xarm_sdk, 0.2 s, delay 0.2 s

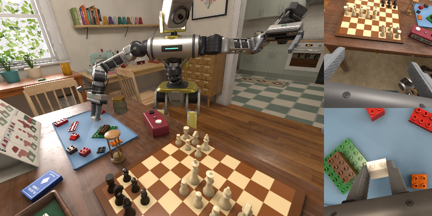R 407 -366 71, 37 -13 -92, -34 -94 -1, 30. L 266 434 352, 62 -50 -61, -65 -76 -5, 110. Base. Camera 986 155 428, -87 -23 -43, -23 97 -6
right.set_servo_cartesian([406.6, -365.7, 71.0, -179.7, -23.0, -19.7])
right.set_gripper_position(235)
left.set_servo_cartesian([266.1, 434.3, 352.1, -175.8, -52.4, -44.0])
left.set_gripper_position(850)
base.move(0.0, 0.0, 0.0)

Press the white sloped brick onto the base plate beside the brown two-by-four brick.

right.set_servo_cartesian([416.3, -337.4, 72.9, -180.0, -23.1, -36.5])
right.set_gripper_position(0)
left.set_servo_cartesian([266.2, 434.4, 351.9, -175.8, -52.4, -44.0])
base.move(-0.2, 0.0, 0.0)
